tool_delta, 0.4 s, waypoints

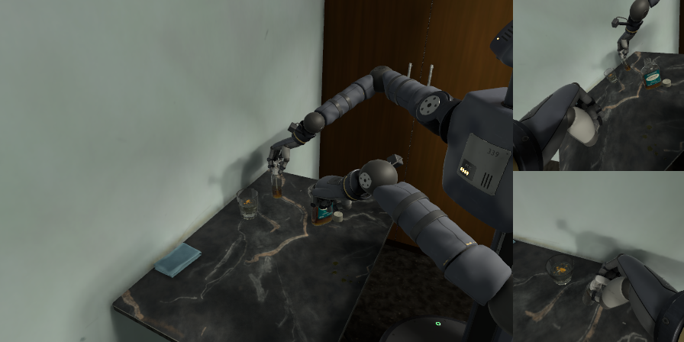R 42 643 1217, -23 93 -29, -77 1 64, 16, tips 15 31 124, 21 64 126, 4 62 125, -12 57 122, -28 59 109. L 157 534 787, -5 96 26, 65 23 -72, 0, tips 21 -44 80, 17 -48 124, 6 -44 75, -10 -40 66, -22 -38 60. Camera 1542, -2 47 88, 100 5 0

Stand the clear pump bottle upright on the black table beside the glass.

R460556509491499521485t502517495i499488496m500495498r500500500l500500500 L500500500t500500500i499501500m500500501r500500500l500500501
